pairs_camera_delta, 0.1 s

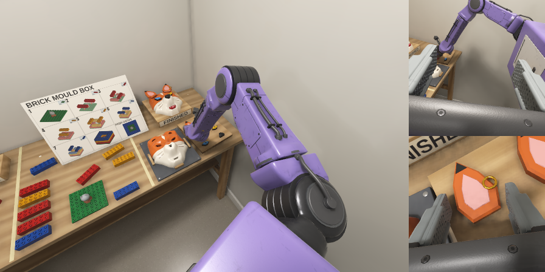R -67 -46 935, -20 -14 97, 97 -19 18, 68. L -381 173 101, 71 -47 52, 70 54 -47, 94. Base. Head -45 48. Camera 699, 0 -67 -74

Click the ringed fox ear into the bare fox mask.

R: position x=+0 y=+1 z=-1 rotation rx=+0.0 ry=-0.1 rz=-0.1 grip=-40 | L: position x=+0 y=+0 z=+0 | base forward=+0 left=+0 turn_left=+0.0
